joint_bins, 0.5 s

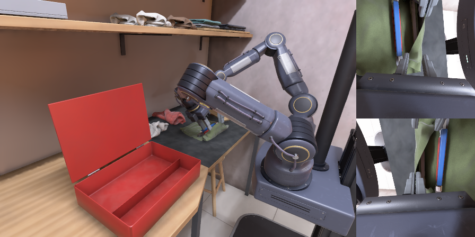R joints 4 35 25 103 -22 63 -50, 400 -89 71, -23 16 -96, 97 -8 -24, 2. L joints 14 55 45 88 -25 69 -62, 436 12 59, -36 -41 -84, -93 25 28, 30. Torso joints 440. Base. Camera 57 845 471, 51 -77 -38, -83 -56 2

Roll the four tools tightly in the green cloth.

128 128 128 128 128 128 128 2 121 135 126 129 127 123 132 69 128 128 128 128
